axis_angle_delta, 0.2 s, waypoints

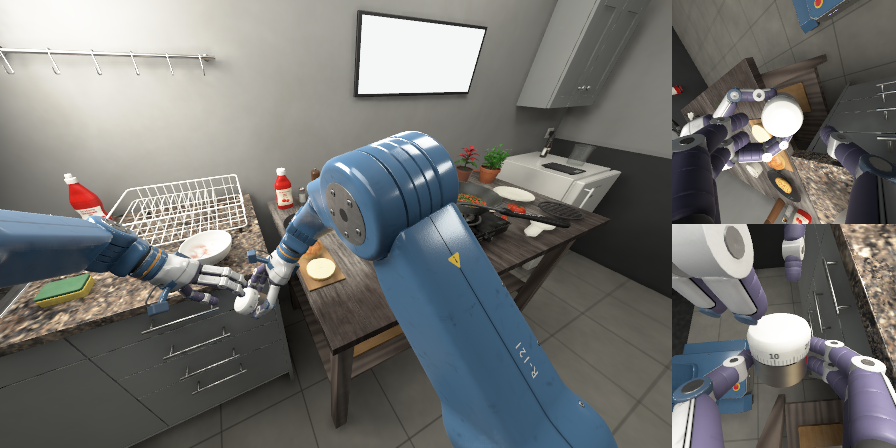R 572 -16 104, 2 61 -79, 100 -4 0, 55, tips 0 -40 145, 12 33 147, -12 32 146. L 570 43 159, -2 -60 -80, 42 72 -55, 79, tips 0 49 146, 12 -46 147, -12 -47 147. Camera 159 -38 574, 75 -36 -55, -42 -91 1

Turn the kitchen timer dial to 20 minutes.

right position: -0.7 -3.0 0.0; rotation: 0.96 -0.15 -0.26 3.3; gripper: 4.0; thumb: 0.0 1.7 -0.3; index: 0.0 -1.7 -0.3; middle: 0.0 -1.5 -0.3
left position: 0.1 3.8 2.3; rotation: 0.74 0.49 0.46 0.1; gripper: 7.8; thumb: 0.0 -0.1 0.0; index: 0.0 -0.1 0.0; middle: 0.0 -0.1 0.0
